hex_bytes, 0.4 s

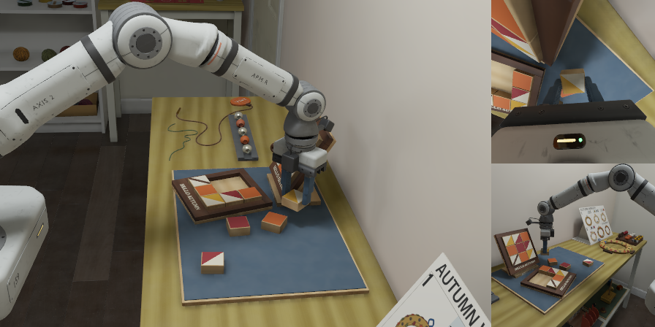R 139 692 1151, 0 100 0, 77 0 -64, 45. Base. Camera 780, 2 47 88, 100 -4 0

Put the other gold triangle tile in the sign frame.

7D43857F87F87FB244AA4800800800
